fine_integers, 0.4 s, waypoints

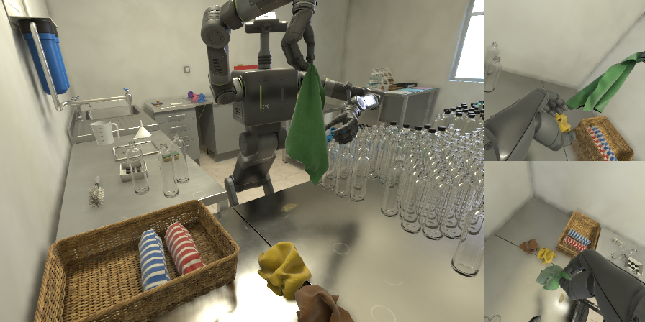R 512 -152 573, 20 37 -91, 6 -93 -37, 0, tips 14 47 122, 17 57 126, 4 53 124, -13 50 122, -27 52 109. L 457 -3 351, -5 -95 -31, -100 6 0, 42, tips 15 -18 124, 21 -75 125, 4 -75 125, -13 -76 121, -27 -78 109. Base. Camera 1114 -633 604, -85 37 -38, 42 91 -4
51208,-15232,57253,-27471,-251,-2908,0,1437,4744,12157,1741,5749,12569,362,5276,12421,-1261,5012,12190,-2709,5180,10949,45658,-336,35111,13894,-14680,10092,4204,1490,-1830,12435,2097,-7545,12529,432,-7523,12535,-1261,-7596,12140,-2725,-7778,10938,0,0,0

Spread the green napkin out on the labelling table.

51304,-15136,57271,-27471,-243,-2908,0,1878,6796,11041,1956,3915,11821,472,4784,12128,-1262,5093,12191,-2716,5173,10949,45660,-376,35105,13896,-14681,10091,4192,1501,-1817,12435,2095,-7511,12530,429,-7473,12538,-1269,-7758,12133,-2721,-7761,10939,26,4,-6
